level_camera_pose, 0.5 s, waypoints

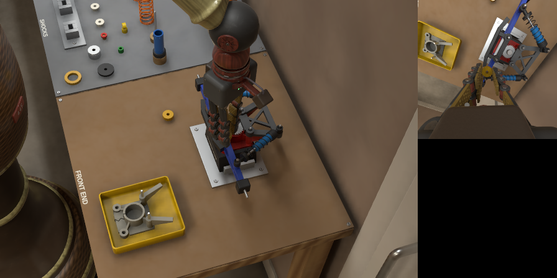R 58 1019 745, 0 100 -1, 70 1 72, 22. Camera 1191, 2 82 58, 100 -2 0
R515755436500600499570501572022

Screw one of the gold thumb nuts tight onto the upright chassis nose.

R515756445500600500565500576012
